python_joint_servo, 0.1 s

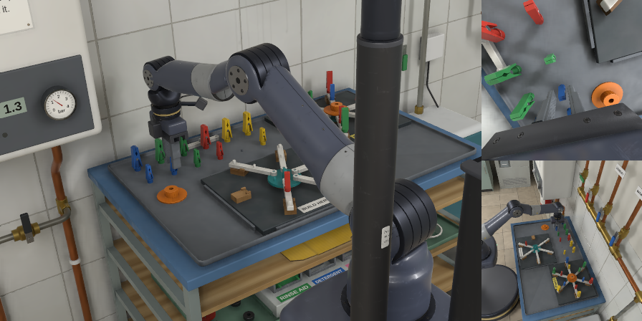R joints -10 65 34 0 81 -80, 696 114 42, 0 0 -100, -100 -1 0, 26. Torso joints 491. Base. Camera -599 648 772, 77 -43 -47, -51 -86 -6
arm.servo_j([-0.177, 1.136, 0.586, -0.002, 1.419, -1.400])
arm.gripper.move(0.026)
torso.move(0.491)
base.move(0.000, 0.000, 0.000)

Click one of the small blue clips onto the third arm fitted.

arm.servo_j([-0.177, 1.141, 0.591, -0.003, 1.409, -1.399])
arm.gripper.move(0.000)
